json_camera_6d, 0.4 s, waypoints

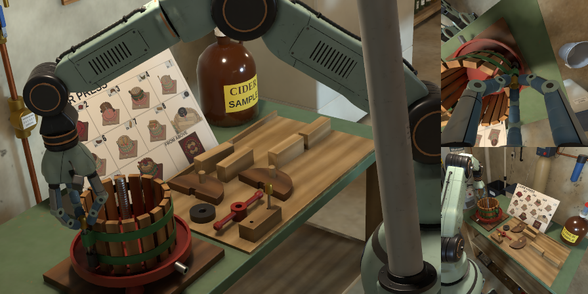R -250 127 1280, 13 89 44, -98 6 18, 15, tips 0 -16 147, 13 8 147, -14 8 147. Base. Camera 865, -8 -88 -46
{"arm": {"position": [-0.250, 0.127, 1.280], "rotation": [-0.129, 0.458, -0.880, -0.983, 0.061, 0.176], "gripper": 0.015, "thumb": [0.000, -0.016, 0.147], "index": [0.013, 0.008, 0.147], "middle": [-0.014, 0.008, 0.147]}, "base": [0.000, 0.000, 0.000]}

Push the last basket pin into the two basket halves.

{"arm": {"position": [-0.252, 0.125, 1.277], "rotation": [-0.130, 0.452, -0.882, -0.983, 0.055, 0.173], "gripper": 0.032, "thumb": [0.000, -0.025, 0.147], "index": [0.021, 0.012, 0.147], "middle": [-0.021, 0.012, 0.147]}, "base": [0.000, 0.000, 0.000]}
